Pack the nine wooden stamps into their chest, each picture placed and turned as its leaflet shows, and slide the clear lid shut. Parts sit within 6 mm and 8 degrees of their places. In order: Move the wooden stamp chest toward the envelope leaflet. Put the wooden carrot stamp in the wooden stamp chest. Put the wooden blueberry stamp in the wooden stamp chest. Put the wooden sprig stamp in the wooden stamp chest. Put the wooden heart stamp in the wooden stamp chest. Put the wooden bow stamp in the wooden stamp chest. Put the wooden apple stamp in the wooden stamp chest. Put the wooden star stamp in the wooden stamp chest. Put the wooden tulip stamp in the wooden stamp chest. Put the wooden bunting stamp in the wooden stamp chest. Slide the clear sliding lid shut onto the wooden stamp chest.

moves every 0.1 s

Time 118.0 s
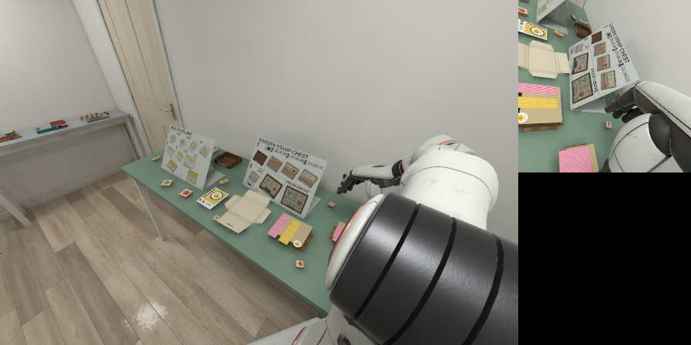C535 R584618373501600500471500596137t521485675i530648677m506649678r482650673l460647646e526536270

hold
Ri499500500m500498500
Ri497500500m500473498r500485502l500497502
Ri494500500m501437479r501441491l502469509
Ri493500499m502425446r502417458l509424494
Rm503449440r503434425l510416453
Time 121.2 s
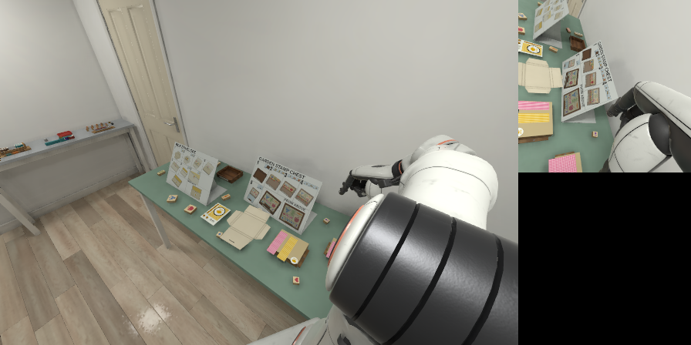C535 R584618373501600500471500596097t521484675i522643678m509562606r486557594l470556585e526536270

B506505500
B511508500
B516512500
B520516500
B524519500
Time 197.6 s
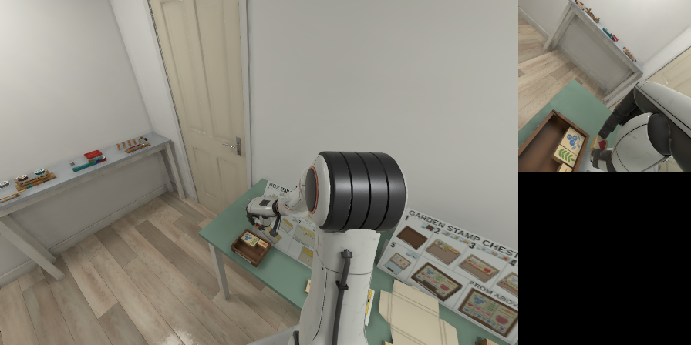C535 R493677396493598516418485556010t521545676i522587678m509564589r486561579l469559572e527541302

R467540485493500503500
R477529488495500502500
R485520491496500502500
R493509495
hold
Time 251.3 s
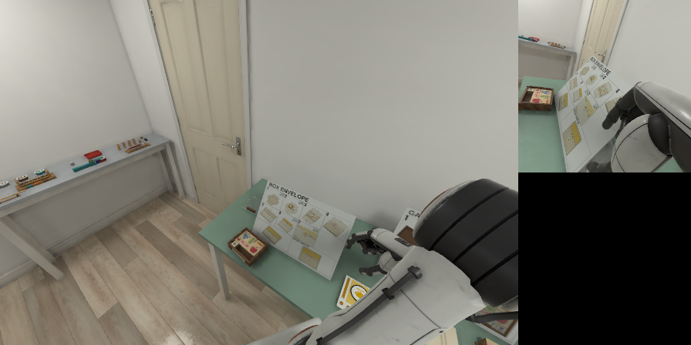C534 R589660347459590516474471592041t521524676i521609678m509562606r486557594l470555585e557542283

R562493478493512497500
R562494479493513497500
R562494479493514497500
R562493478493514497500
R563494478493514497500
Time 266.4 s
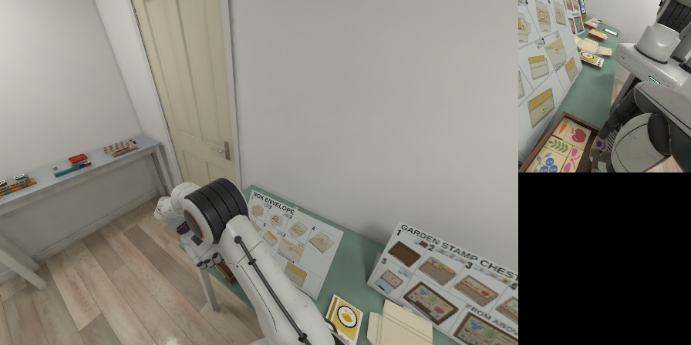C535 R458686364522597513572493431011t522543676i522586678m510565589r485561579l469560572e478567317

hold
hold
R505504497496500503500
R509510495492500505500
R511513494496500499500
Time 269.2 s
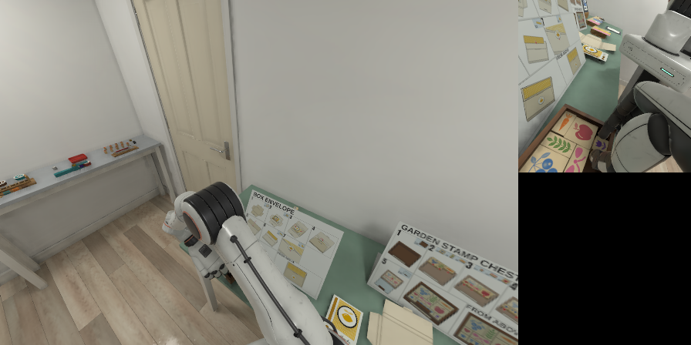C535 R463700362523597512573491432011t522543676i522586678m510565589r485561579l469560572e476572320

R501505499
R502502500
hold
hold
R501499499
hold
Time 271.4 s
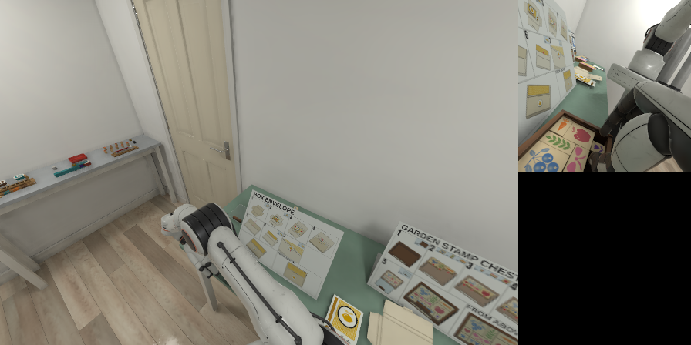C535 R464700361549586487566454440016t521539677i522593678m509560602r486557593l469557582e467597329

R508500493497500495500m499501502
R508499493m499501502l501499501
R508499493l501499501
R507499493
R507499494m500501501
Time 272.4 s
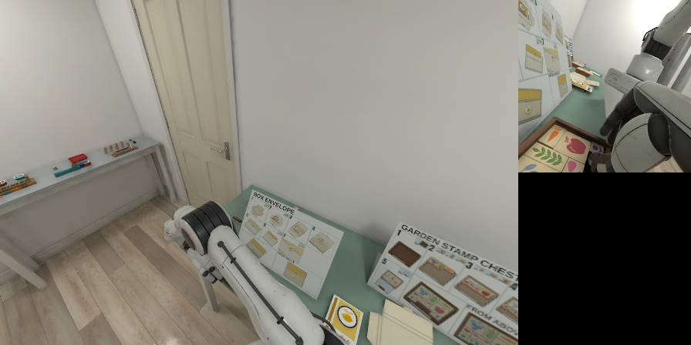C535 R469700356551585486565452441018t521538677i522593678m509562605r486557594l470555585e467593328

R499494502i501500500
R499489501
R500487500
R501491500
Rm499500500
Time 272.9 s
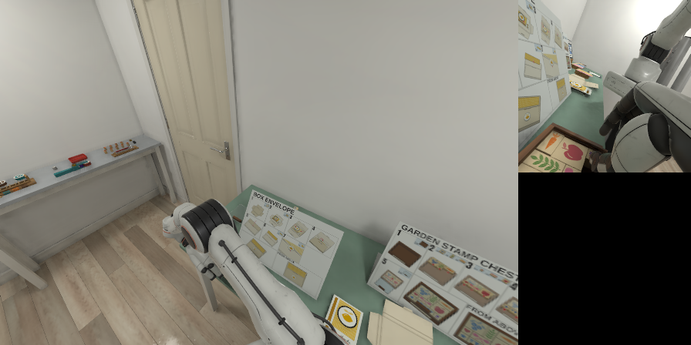C535 R468696357551585486565452441016t521540676i523593678m508562605r486557594l470555585e468590327

hold
hold
R501491500500500502500m499500500
R500483502500500505500i501500500
R498481506500501513500m499500500
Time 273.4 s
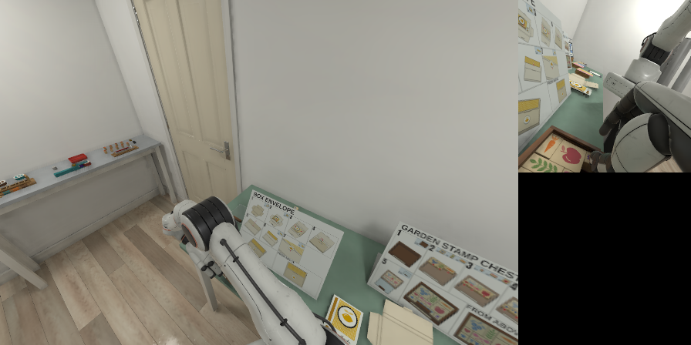C535 R468692358548587486566454441016t521540676i524593678m507562606r486557594l470555585e470587326

R496486510500501521500i501500500m499500500
R494490512501501526500i501500500m499500500
R493494513503501529500i500500499m499500500
R492498513506501530500i499500500m499500500
R491500513508501530500t500499500i500501500m499500500
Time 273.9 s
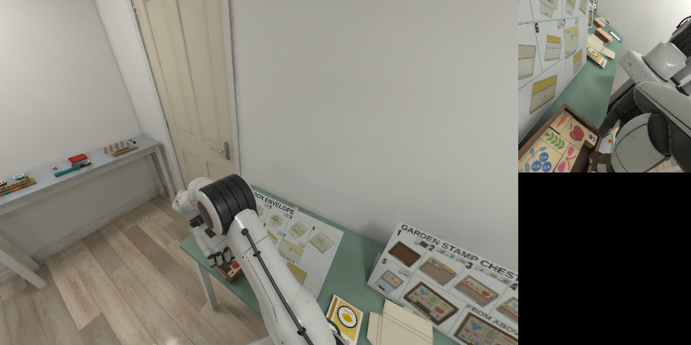C535 R461690364502600490579492439016t521540676i525592678m506562606r486557594l470555585e484567322

R491501513509501529500m499500500
R491502512510501527500m498500500
R492503510510501523500i500501500
R494503508510501520500i500501500
R496503505508500514500i500501500m499500500
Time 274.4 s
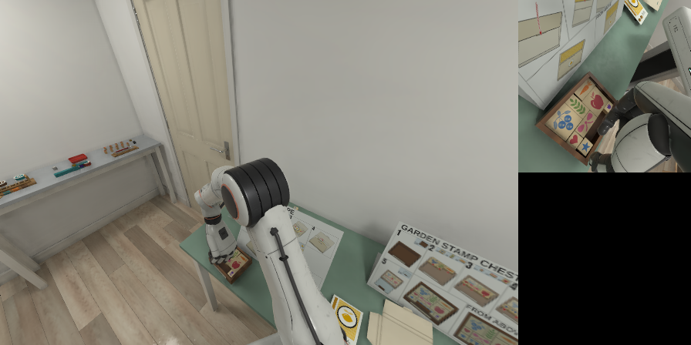C535 R453691372457590508570539440017t521539676i527592678m504562606r486557594l470555585e498554315

R498503503505500509500i500501500m498500500
R500502501502500505500i500501500
Ri500501500m498500500
Ri500501500m498500500
Ri501501500m498500500
Rm498500500
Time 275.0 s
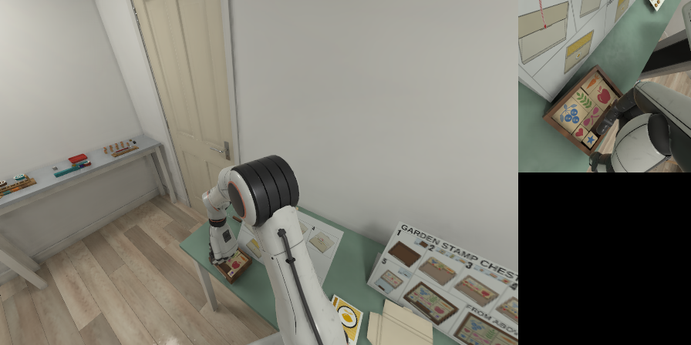C535 R452692373450585512566547442017t521539676i530593678m502562606r486557594l470555585e500552314

Rm498500500
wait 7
Rr499500500
hold
hold
hold
R501506499501501500500
R501514499
R501517499
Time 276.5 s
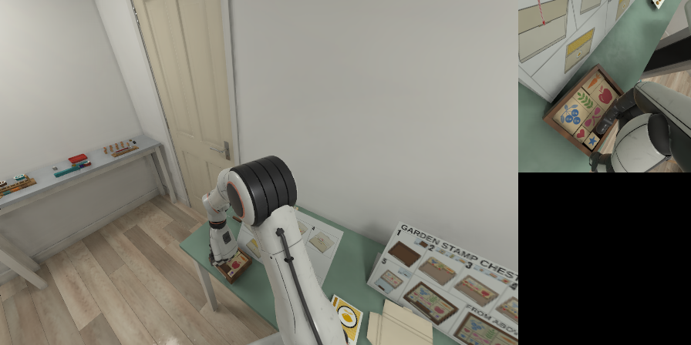C535 R452696373450586513566547442017t521539676i530593678m501561605r485557594l469555585e499553316

R501515500
R502510500
R502507501i498503501
R500504504i497506502
R498503506i496507502
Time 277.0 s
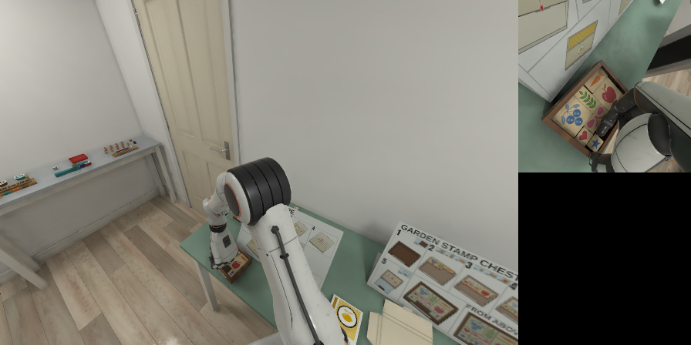C534 R451700373450586513566547441014t521539676i529589677m501560604r485557594l469555585e498555318

R496503507i495506502r499500500
R495503508i495505501m499501501
Ri495503501
Ri495501500
R501501501i495499500m499501501
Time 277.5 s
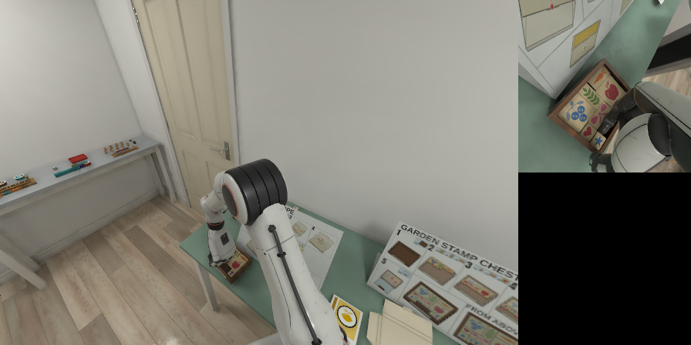C534 R450699375451586513566546440017t521539676i526596679m501559603r484557594l469555585e496557319

R502498500i494499499
R502493500i494498499
R502488499501500501500i494497499m499503503
R502490499i500497499m499502502
R501496499i504496499m499503503
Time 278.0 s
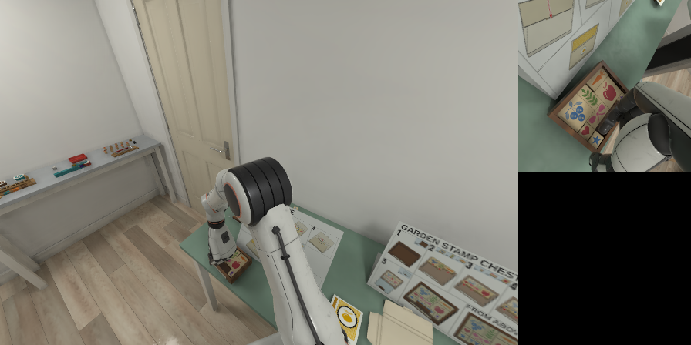C535 R450696375450586514566547441017t521539676i525596679m502558602r484557594l469555585e498555317

Ri504497499m499502502
Rm499502503
Ri501498500m499501501
Rm500501501
Rm500501501
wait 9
R501497500t500496501i502499500
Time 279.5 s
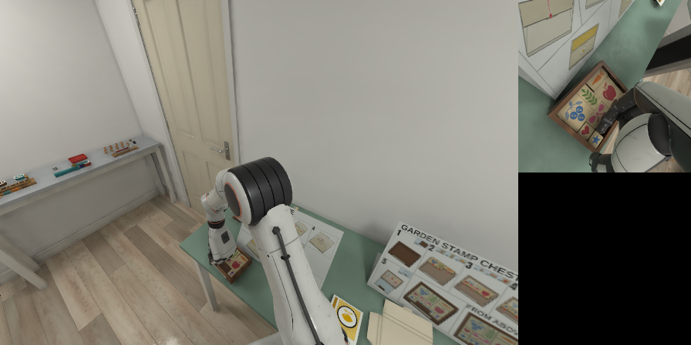C535 R450696375450586514566547441017t521539676i530595679m500560603r484557594l469555585e498555317

R501490502501498500500t500490501i501508500
R500481506503494499500t500486500i500513500
R499475517509486496500t500489500i499513500m500501501
R498471529514479494500m500501501
R497472537517474492500i498502500m500501501
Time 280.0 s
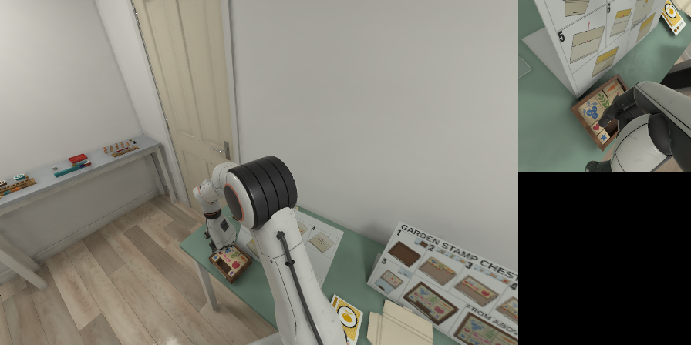C535 R450686383452586514578550462039t521525677i531609679m501561604r484557594l469555585e499552313

R496472544519470490500i497500500m500501501
R496473548520468489500
R497475548520470488500
R499477550520470487500i498499500
R501478551519469486500
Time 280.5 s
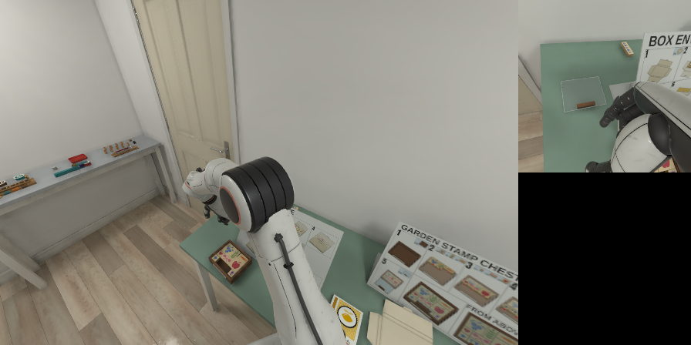C535 R448671412462590518588530535041t521524677i528610679m501561604r484557594l469555585e498551311

R503478552518469485500
R507479553518469485500
R513481553517469485500
R520484553515468485500
R529487552514468485500
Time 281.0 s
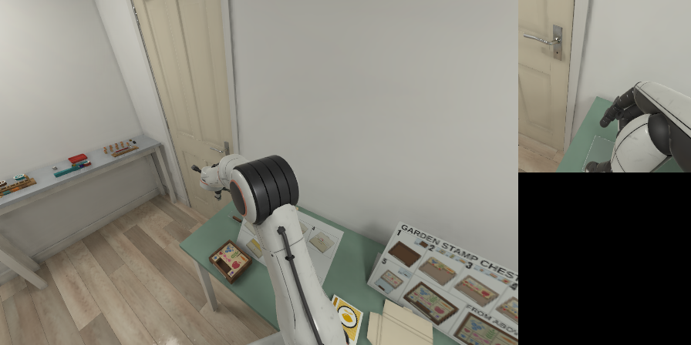C535 R454662439474594524558495581041t521524677i528610679m501561604r484557594l469555585e501553316

R538489550512469486500
R547492545510470488500
R553496539509470490500
R550501526506475492500i498499500
R546502517504480494500
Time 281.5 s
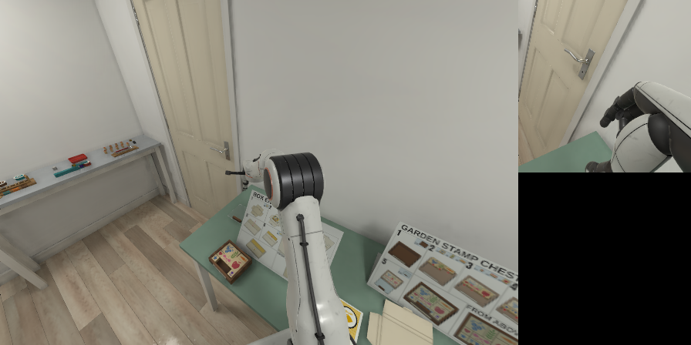C535 R481661461482595526497474596041t521524677i527611679m501561604r484557594l469555585e515556325

R544500515504481494500
R552504510504478493500
R560511503503475492500
R565518496502475490500
R562522489501477490500
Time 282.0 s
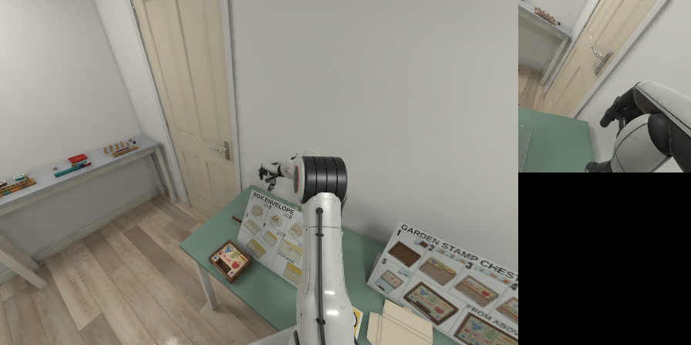C535 R511668463488596524452473584041t521524677i527611679m501561604r484557594l469555585e530562333

R558526484500478489500i498498499
R556530481499479487500
R553534478499480485500
R549536477499481485500
R543535479499484487500
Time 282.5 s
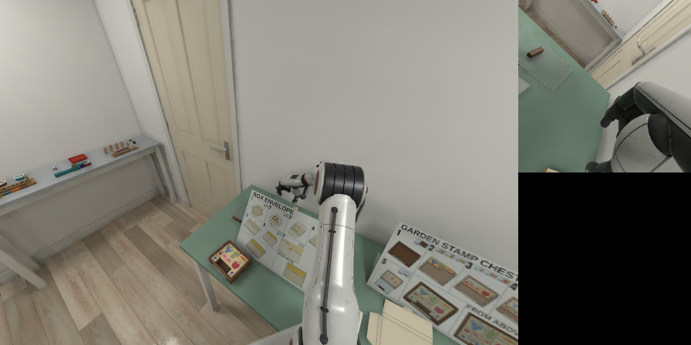C535 R541685452504598522419490558041t521524677i527610678m501561604r484557594l469555585e544569338

R537533482499487489500
R526524487499491492500i498499500
R517516491499495495500
R508507495500498497500
R502502497
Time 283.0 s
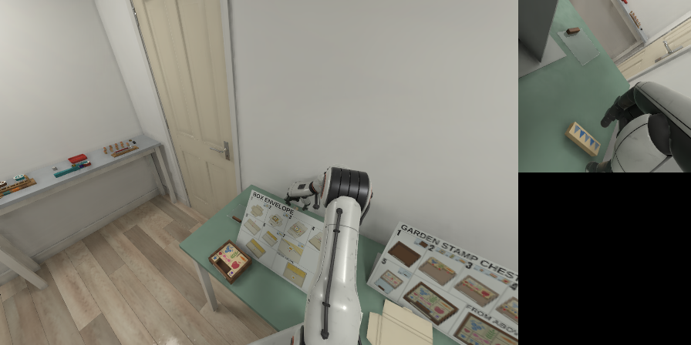C535 R552695448511597522412499548041t521524677i526611678m501561604r484557594l469555585e550574340

hold
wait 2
Ri498498500
R499498499
R498498499
Ri498498500
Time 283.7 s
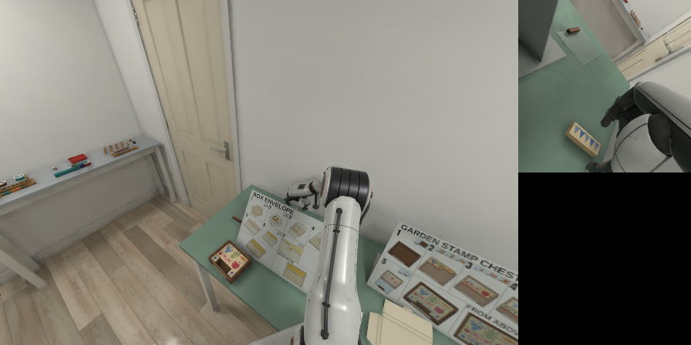C535 R552695447512597522413500548041t521524677i526611678m501561604r484557594l469555585e549574340

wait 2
Rm495500502r501500500
Ri497497500m496500503
Rm497500503
Rm498500503
Rm499500503
hold
Rm500500503
Rr501501499
hold
Rm500500503
Rm501500503
hold
R499500499t500504500i497498500m505503500
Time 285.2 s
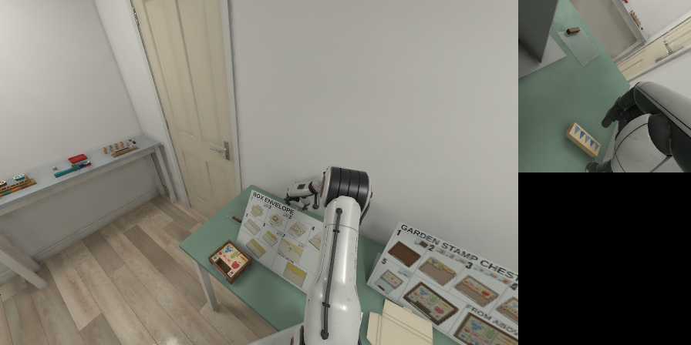C535 R552695447512597522413500548039t521524677i524612678m501557608r486557594l470555585e549574340

R496504498t500506500i497492500m508505497
R492509497t500506500i498488500
R491513496t500505500i499488500
R492514497t500505500
R495512497t500501499i500497499
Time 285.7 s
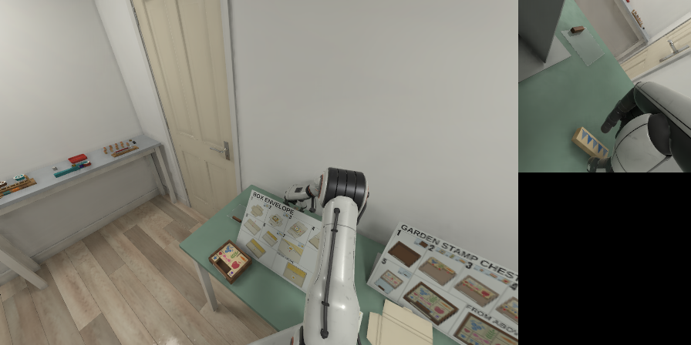C535 R549700447512597522412500548029t521531677i521600679m509561605r486557594l470555585e548576341

R498509498t501506499i501493499m500501499r500500499l500501499
R499506499500500500500t500502500i500499500m500501501r500499500l500501500
R500504499
R500502499r500500501
hold
